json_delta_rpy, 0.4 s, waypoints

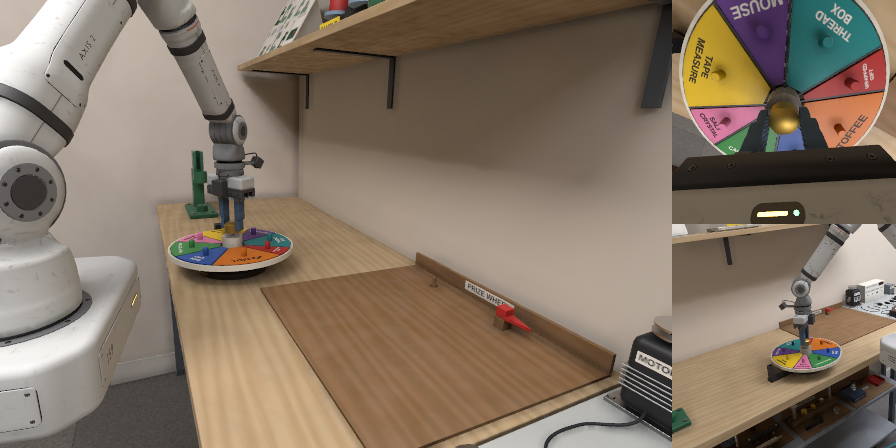R 337 427 112, 1 1 -100, 69 -73 0, 35. Camera 315 -546 374, 27 93 -26, 96 -27 3

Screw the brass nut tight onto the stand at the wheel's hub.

{"arm": {"position": {"x": -0.2, "y": -0.8, "z": -5.3}, "rotation": {"roll": -0.2, "pitch": 0.1, "yaw": 0.0}, "grip": 0.00}}
